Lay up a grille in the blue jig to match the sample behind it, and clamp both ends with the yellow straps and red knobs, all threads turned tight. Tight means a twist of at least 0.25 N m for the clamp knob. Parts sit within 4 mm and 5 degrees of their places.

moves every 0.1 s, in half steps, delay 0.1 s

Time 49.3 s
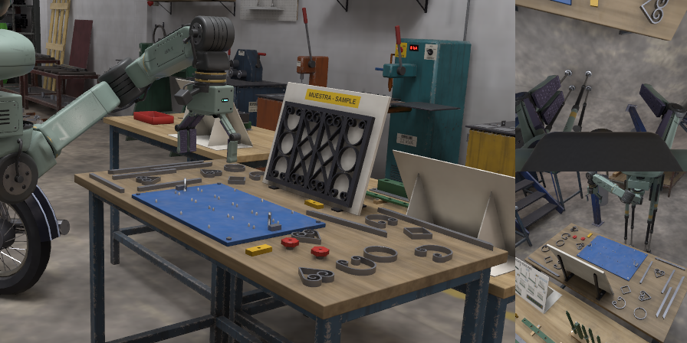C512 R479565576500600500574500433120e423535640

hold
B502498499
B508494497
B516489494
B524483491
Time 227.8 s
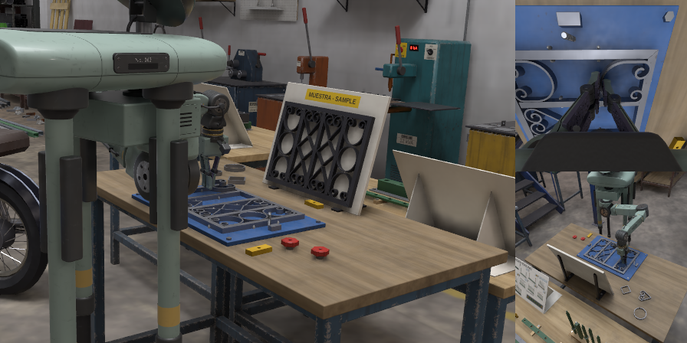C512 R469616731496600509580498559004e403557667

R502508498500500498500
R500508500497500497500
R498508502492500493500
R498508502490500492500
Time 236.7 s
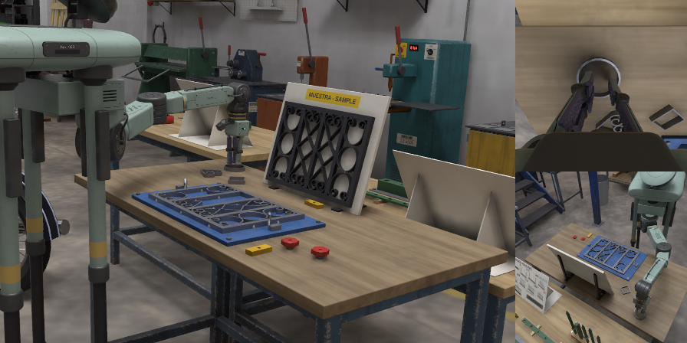C512 R485620835500600500560500420024e417568776

R500514500
R500506500
R500502500
hold
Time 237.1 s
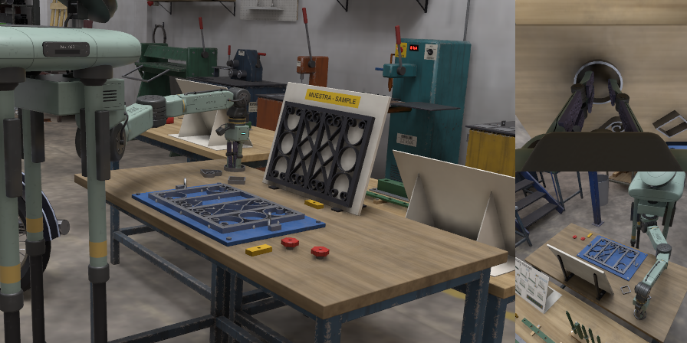C512 R485623836500600500560500420024e417569776

hold
hold
R500500500500500498526
hold
R500500500500500500500
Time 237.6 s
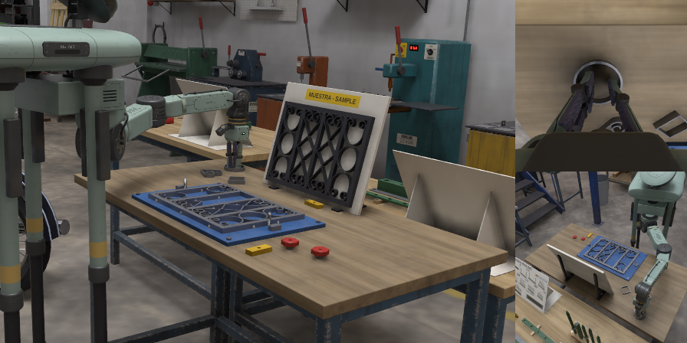C512 R484623836500600500560500420028e416569776

hold
hold
hold
hold
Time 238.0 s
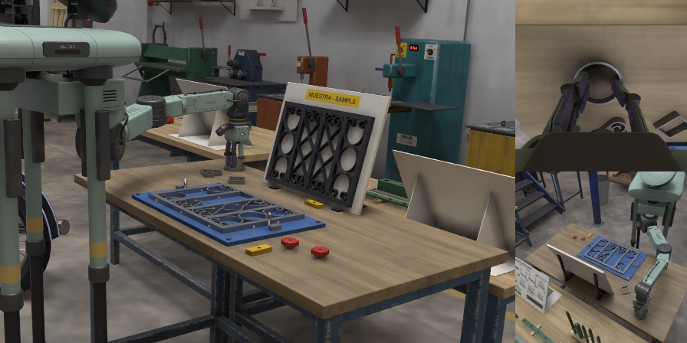C512 R485623836500600500560500420046e417569776

hold
hold
hold
R500482500
R499460496
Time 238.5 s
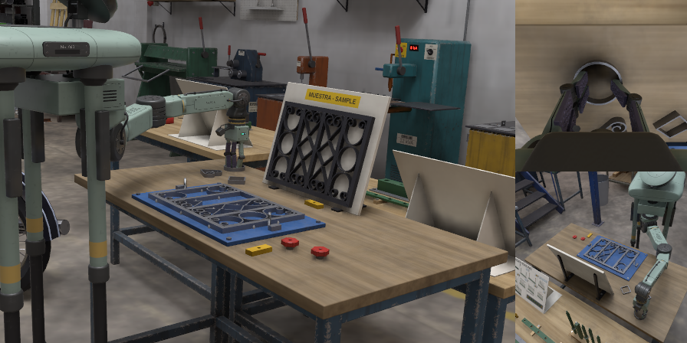C512 R484623836500600500560500420046e417569776

R499438486e489466494
R495434470e477456497
R487442441502500502500
R480458412
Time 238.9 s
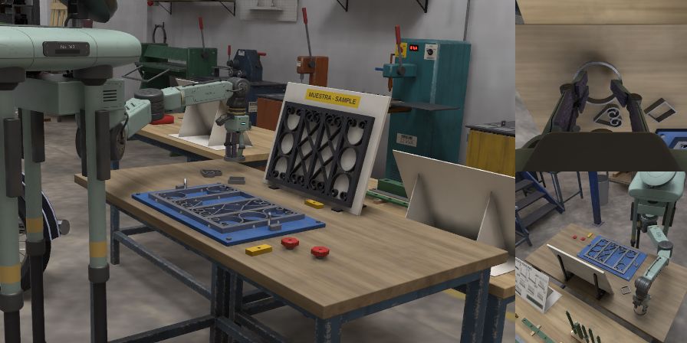C512 R484610831500600501560500420046e410561776

R476478393500500502500
R475492380500500502500e422484499
R477500378500500502500e431484495
R477500376e443488494
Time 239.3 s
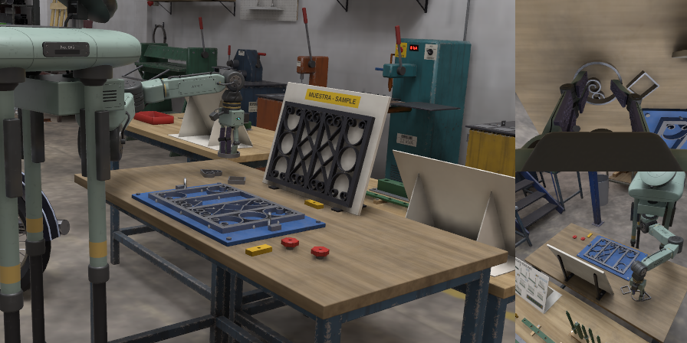C512 R479606807499600503560503420046e393557776

R475500379498498502500e456490493
R475500379499498504500e463486492
R477500376e474484492
R477500376500500502500e480484492
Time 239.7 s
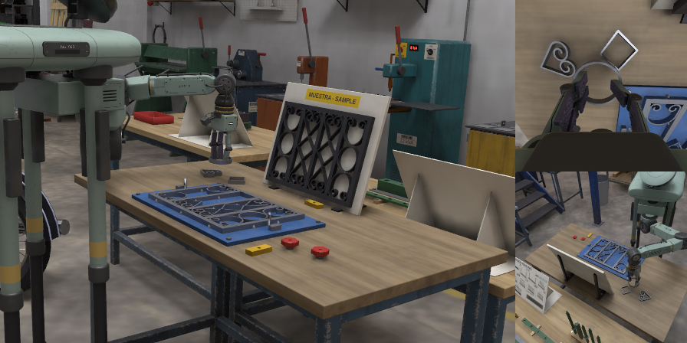C512 R473606780497600505561505421046e384553774

R477500378500500502500e488482492
R477500376e496480493
R477498378498500502500e507480494
R477500378500500502500e517478494
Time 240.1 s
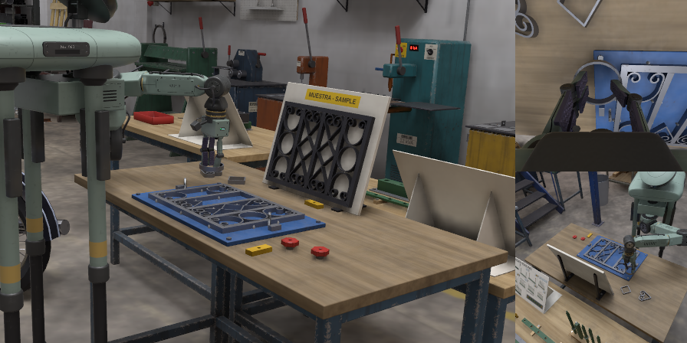C512 R468606754496600507561507421046e383549772

R477506376500500502500
R478514384e543510509
R482526412498500502500e546526514
R490536445
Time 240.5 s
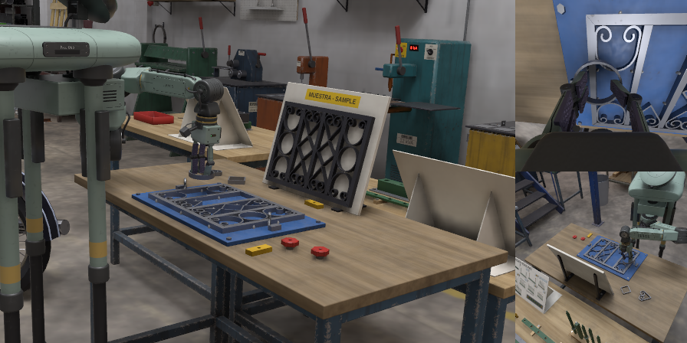C512 R462608729495600508560509421046e390549773

R496532474
R500524490
R501514496
R502504500500500500500
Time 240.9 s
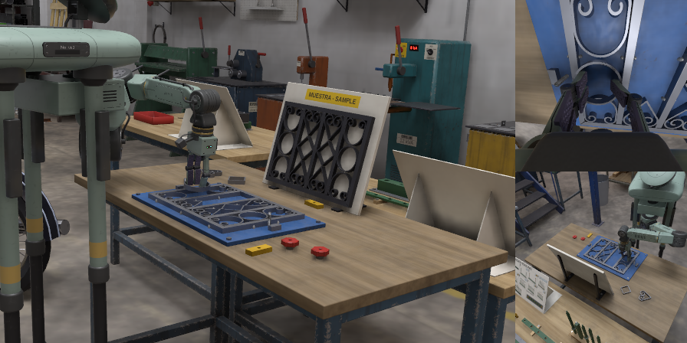C512 R461615724494600508560509421046e393551774

hold
R500498500
hold
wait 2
R500500500492500493500
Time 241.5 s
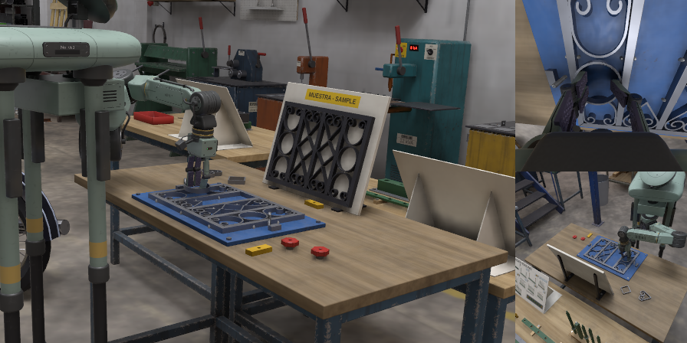C512 R461615724494600508560510421046e393551774

R498500498478500482500
R496502499473500479500
R498506500
R500508500
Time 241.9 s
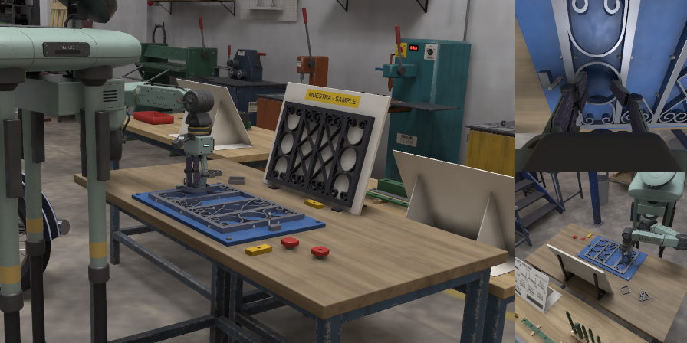C512 R461615724505600494561492421046e381561775

R498508500
R498508502
R500508502502500502500
R500510500505500505500
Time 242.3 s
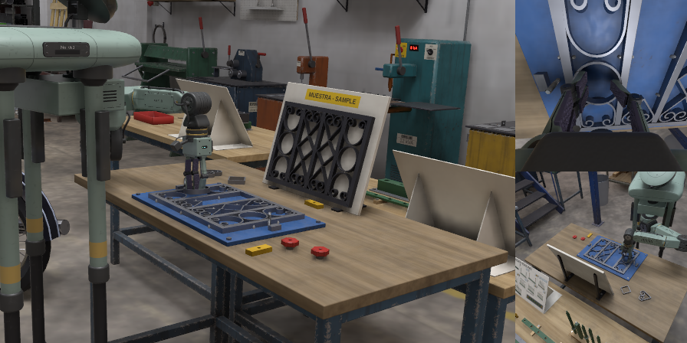C512 R461617724505600494561492421046e382561776

R500510498508500507500
R502508498510500506500
R502508498507500505500
R502506500505500503500
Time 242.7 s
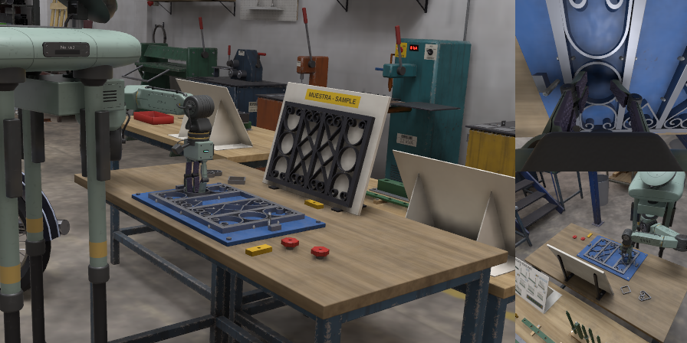C512 R461619723501600500561499421046e387558776

R502504500
hold
hold
R500498500500500500490
R500498500500500500490
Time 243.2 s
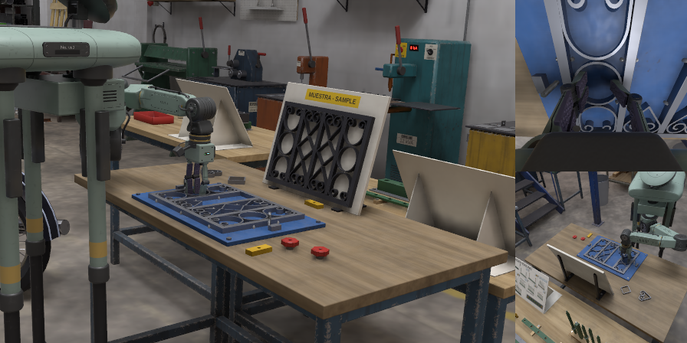C512 R461620723500600501561501421046e388558776

R500500500500500500490
R500500500500500500479
hold
hold
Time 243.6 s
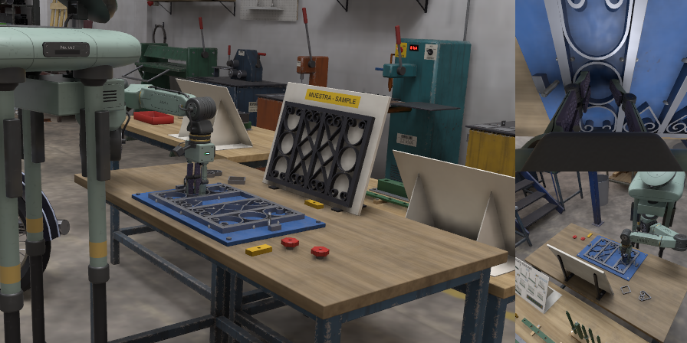C512 R461620723500600501561501421030e388558776

hold
hold
R500482500
R500462502e495480495
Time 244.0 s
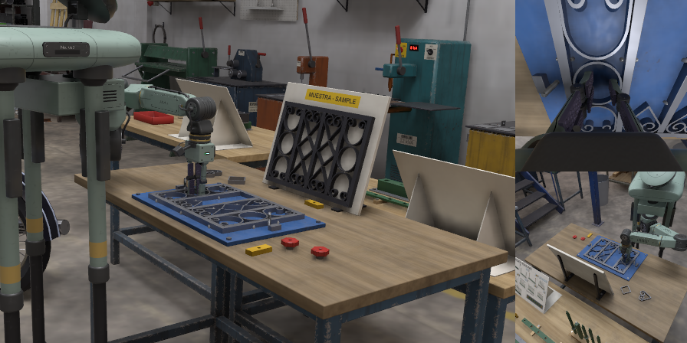C512 R461620723499600501561501421026e388557776

R499450515500504500500e486480493
R498448535500510500500e474490493
R499458570500516500500e458510497
R498474603498520500500e450526497
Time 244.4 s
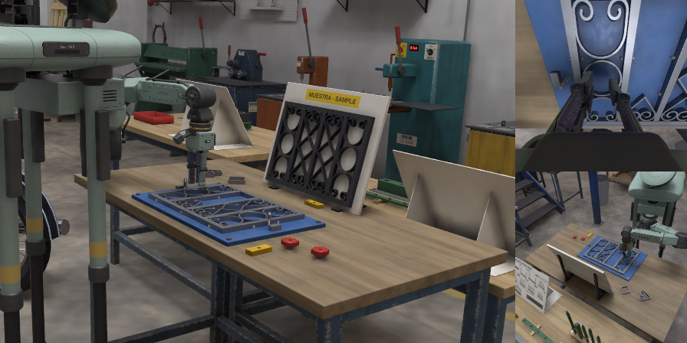C512 R461609729500600501556501417026e382556774

R496490622498522500500
R496498630500524500500e458526495
R497502632502528502500e463496490
R496502630502528502500e474492492
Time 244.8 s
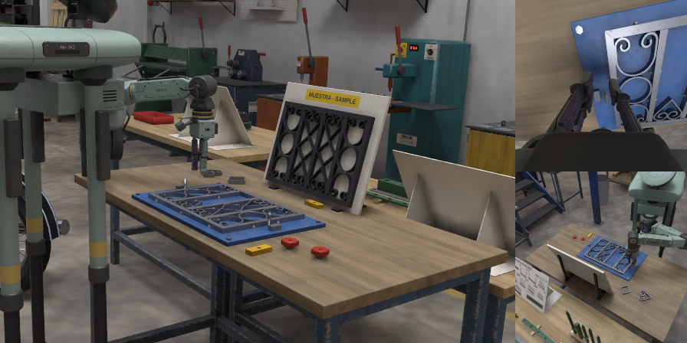C512 R461606755500600499542499409026e373560773

R494500630502528500500e489510498
R496502630502526500500e499520504
R497502632502526500500e510516506
R497502632502528500500e520510508
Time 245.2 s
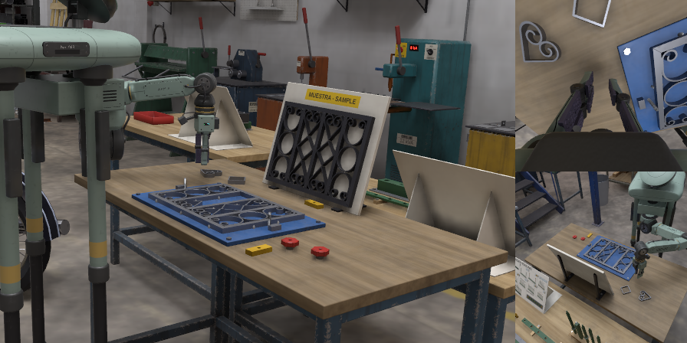C512 R460606783500600499522499403026e372563774

R497506632502526500500e529510510
R497512626504522499500e533510511
R497524597504518499500e529514510
R498534564504514499500e520516508
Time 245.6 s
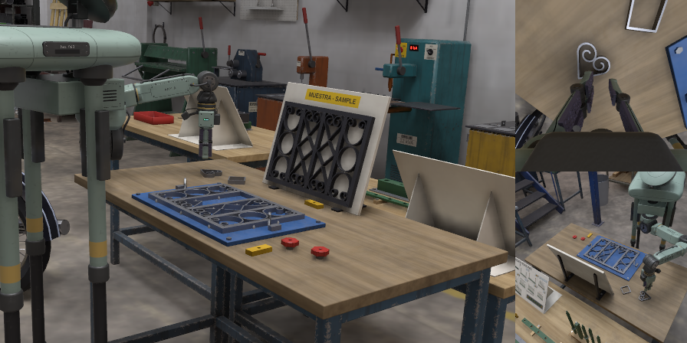C512 R459608810500600499504499400026e378566776

R502532534504508499500
R501524514502504502500
R501512504
hold
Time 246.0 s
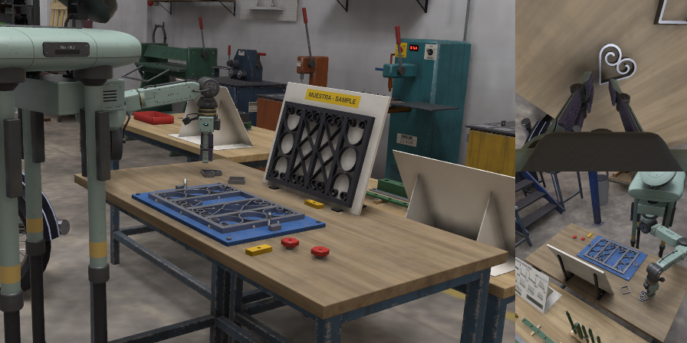C512 R459614817500600499499499400026e380568776

R500500500502500500500
hold
hold
R502510500500500500486
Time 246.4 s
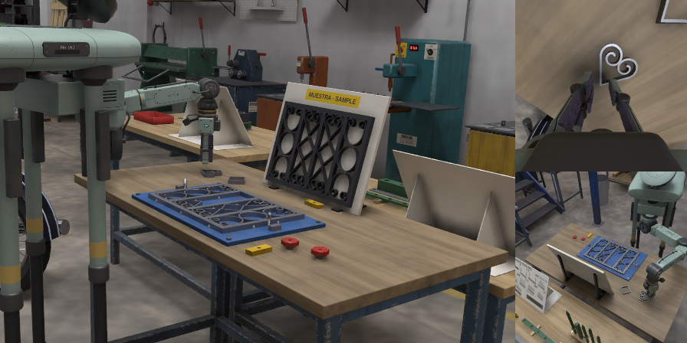C512 R459614817500600500499500400026e380568776

R502520500
R500528502
R500532502
R500530500
